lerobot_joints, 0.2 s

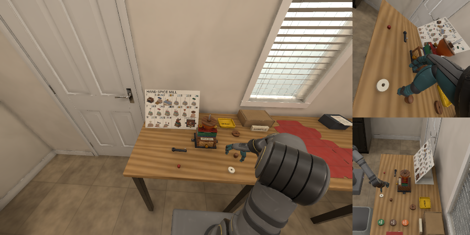R joints 16 15 -23 112 49 65 -117, 409 -126 102, 0 0 -100, 60 80 1, 62, tips 12 2 105, 20 77 105, 5 76 105. Torso joints 538. Base. Camera 25 164 662, 78 5 -63, 6 -100 0
{"j1.pos": 15.7, "j2.pos": 15.0, "j3.pos": -23.0, "j4.pos": 112.2, "j5.pos": 49.0, "j6.pos": 65.0, "j7.pos": -117.0, "grip.pos": 77, "thumb_x.pos": 12.5, "thumb_y.pos": 2.1, "thumb_z.pos": 104.7, "index_x.pos": 19.8, "index_y.pos": 76.6, "index_z.pos": 105.2, "middle_x.pos": 5.4, "middle_y.pos": 76.2, "middle_z.pos": 105.1, "t1.pos": 538.0, "forward.pos": 0.0, "left.pos": 0.0, "turn_left.pos": 0.0}

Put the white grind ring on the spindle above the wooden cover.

{"j1.pos": 18.2, "j2.pos": 22.5, "j3.pos": -23.3, "j4.pos": 113.9, "j5.pos": 51.9, "j6.pos": 64.9, "j7.pos": -130.8, "grip.pos": 77, "thumb_x.pos": 12.5, "thumb_y.pos": 2.9, "thumb_z.pos": 104.7, "index_x.pos": 19.8, "index_y.pos": 76.8, "index_z.pos": 105.2, "middle_x.pos": 5.3, "middle_y.pos": 76.4, "middle_z.pos": 105.1, "t1.pos": 537.9, "forward.pos": 0.0, "left.pos": -0.1, "turn_left.pos": 0.0}
